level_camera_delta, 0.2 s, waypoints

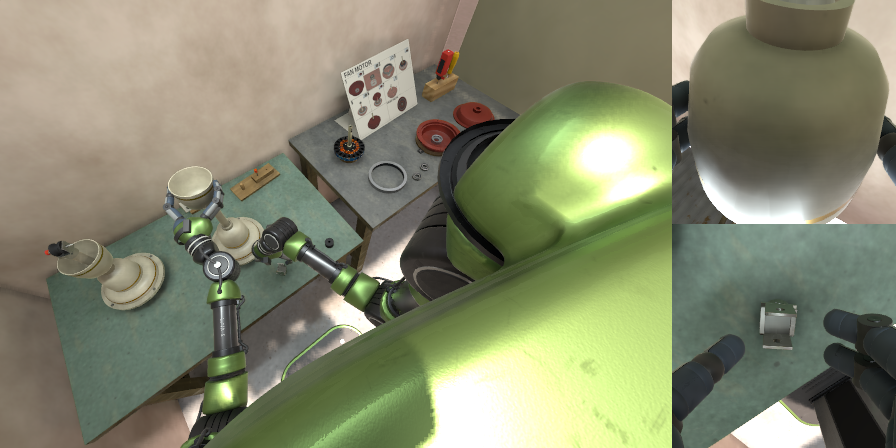R -205 852 327, 7 99 9, 99 -8 10, 48, tips 0 -33 146, 12 32 147, -12 32 147. L -380 556 415, -14 -19 97, -98 -7 -16, 99, tips 0 58 146, 12 -58 147, -12 -58 147. Base. Camera 951, 0 87 49, 100 0 0

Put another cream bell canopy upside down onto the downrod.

R501516494492518507499t500500500i500500500 L501513510510501495485t500492501i500507501m500509501 B500500500
